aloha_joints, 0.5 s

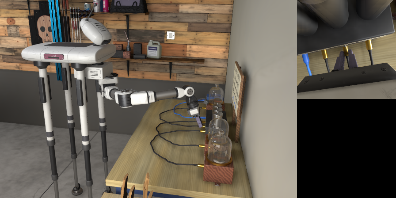R joints 60 97 -86 84 -93 74 26, 875 -170 49, 39 1 -92, 0 -100 -1, 14. Torso joints 543. Base. Camera 883 -1731 728, -20 93 -32, 98 21 1
[1.041, 1.688, -1.495, 1.466, -1.623, 1.298, 0.447, 0.12, 0.543, 0.000, 0.000, 0.000]

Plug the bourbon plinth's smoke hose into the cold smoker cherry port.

[1.016, 1.678, -1.499, 1.432, -1.653, 1.253, 0.442, 0.00, 0.543, 0.000, 0.000, 0.000]
